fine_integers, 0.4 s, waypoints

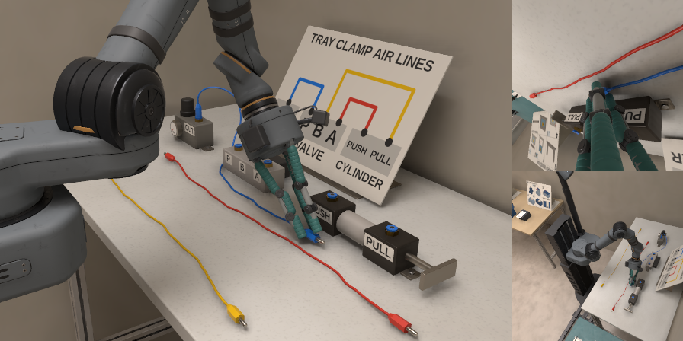R 524 -39 877, 8 -58 -81, -5 81 -58, 17. Camera -8 -689 1334, 51 77 -39, 84 -55 0
52428,-3928,87711,-1071,29326,-9380,1721

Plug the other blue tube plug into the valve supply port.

51321,-2506,92825,2074,29101,-6558,49
